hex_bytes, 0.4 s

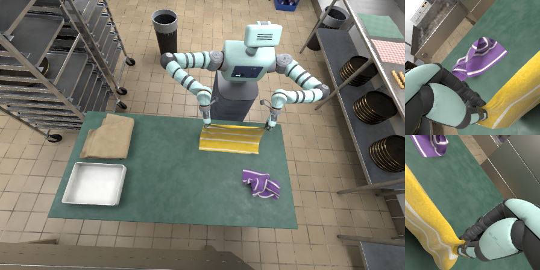R 89 967 528, 0 100 3, 14 3 -99, 0, tips 12 32 105, 18 43 106, 4 41 106. L 456 953 516, 0 100 3, 3 -3 100, 0, tips 13 -32 105, 18 -43 106, 5 -42 105. Base. Camera 1147, 6 90 43, 100 -7 0

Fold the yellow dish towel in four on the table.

82E71C8ED8467FD835FFF8008008008008008008008008008048ED90A7C07F5800FF4800800800800800800800800800800800800
